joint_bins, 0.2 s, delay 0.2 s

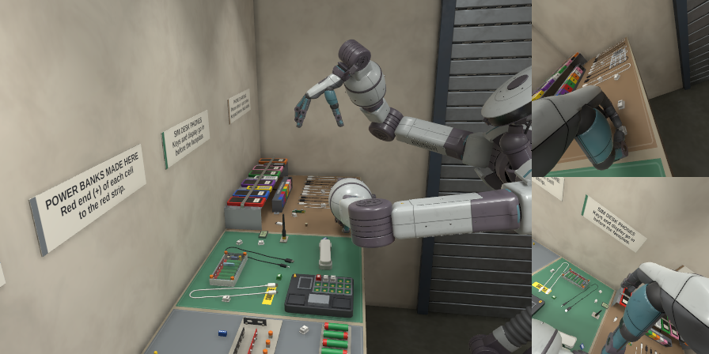R joints 125 37 -51 101 68 -112 51, 722 -151 485, 0 0 -100, 100 0 0, 119, tips 21 -14 152, 30 130 154, 6 130 155. L joints 113 10 -97 94 73 -46 16, 636 -292 6, 0 -1 -100, -28 96 -1, 0, tips 24 -42 133, 27 -71 136, 9 -54 86. Torso joints 412. Base. Camera 599 1330 773, 20 -93 -31, -98 -20 -4

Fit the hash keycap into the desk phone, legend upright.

128 128 128 128 128 128 128 255 128 128 128 128 128 128 128 128 128 129 128 129 129 129 127 128 0 128 128 128 128 128 128 128 128 125 128 128 128 128
